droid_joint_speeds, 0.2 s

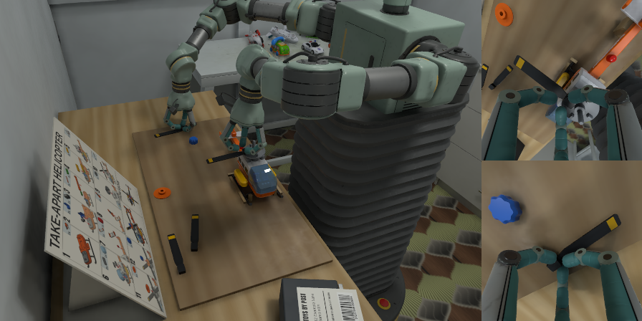R joints 94 54 -121 93 -111 69 -99, 506 -373 12, 7 0 -100, 49 -87 3, 13, tips 0 -18 133, 9 5 130, -12 9 133. L joints 98 10 -102 112 -124 96 -43, 421 -17 128, 15 2 -99, -44 -89 -8, 20, tips 0 19 132, 14 -8 131, -15 -10 132. Torso joints 356. Base. Camera 734 745 686, -31 -75 -58, -93 37 2

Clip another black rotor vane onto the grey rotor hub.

[0.00, 0.00, 0.00, 0.00, 0.00, 0.00, 0.00, 1.00, 0.000, 0.000, 0.000, 0.000, 0.000, 0.000, 0.000, 0.000, 0.000, 0.05, 0.15, 0.01, 0.16, 0.02, 0.01, 0.00, 0.85, 0.000, -0.001, 0.005, 0.002, -0.001, 0.005, 0.000, 0.000, 0.000, 0.000, 0.000, 0.000, 0.00]
